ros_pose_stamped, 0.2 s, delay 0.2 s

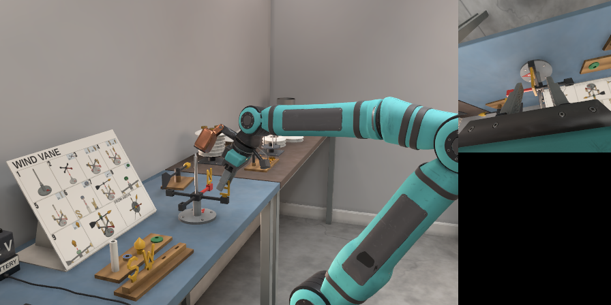R 384 -41 922, 47 5 -88, -12 99 -1, 48. Camera -247 1070 1340, 47 -85 -24, -88 -48 -1
pose: {position: {x: 0.3844, y: -0.0411, z: 0.9220}, orientation: {x: -0.057, y: 0.969, z: 0.011, w: 0.241}}
gripper: {position: 0.0479}

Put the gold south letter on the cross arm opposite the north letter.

pose: {position: {x: 0.3748, y: -0.0408, z: 0.9404}, orientation: {x: -0.057, y: 0.969, z: 0.012, w: 0.241}}
